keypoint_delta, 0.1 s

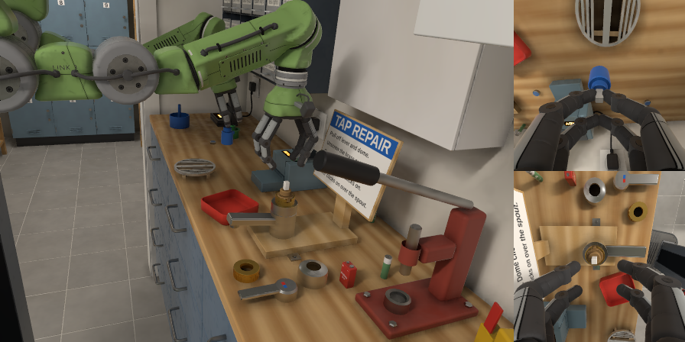R 72 286 752, 0 100 -1, -93 0 -37, 47, tips 18 -32 146, 18 31 147, -18 31 146, -18 -32 146. L -50 310 1104, 29 96 7, -22 0 97, 4, tips 18 9 146, 18 -10 147, -18 -5 145, -18 5 145. Base. Camera 477, 2 39 92, 100 -6 0

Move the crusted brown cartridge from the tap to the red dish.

R505511511506499502496500501i500500500m500500501r500500500 L500500500501500496499500505t500477488i500531482m500525483r500475483 B500500500
